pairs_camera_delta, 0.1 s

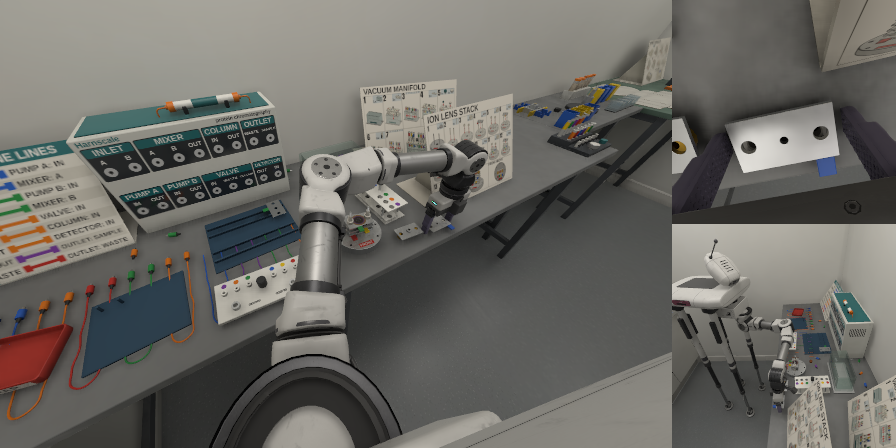R 311 -1 691, 0 70 72, 87 -35 34, 89. Base. Camera 506, 0 -70 -71

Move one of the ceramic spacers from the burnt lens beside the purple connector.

position x=+0 y=-5 z=-5
